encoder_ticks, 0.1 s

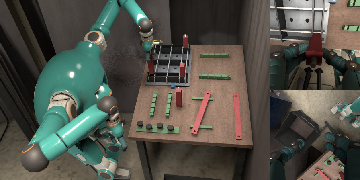R joints 26 111 17 131 -61 93 99, 310 -322 258, 0 0 -100, -68 73 0, 39, tips 0 -29 146, 12 27 147, -12 27 147. L joints 105 105 -80 138 -78 84 -35, 330 324 178, -1 6 -100, -1 -100 -6, 22, tips 0 19 144, 12 -20 146, -12 -20 147. Torso joints 433. Base. Camera 651 -1001 1267, -23 68 -69, 97 18 -14
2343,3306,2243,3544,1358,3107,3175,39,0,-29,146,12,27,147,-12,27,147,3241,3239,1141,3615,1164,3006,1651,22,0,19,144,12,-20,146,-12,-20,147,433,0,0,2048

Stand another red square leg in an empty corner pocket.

2343,3306,2243,3544,1358,3107,3175,39,0,-29,146,12,28,147,-12,28,147,3236,3236,1140,3616,1159,3002,1658,7,0,-12,127,12,6,135,-12,8,135,433,0,0,2048
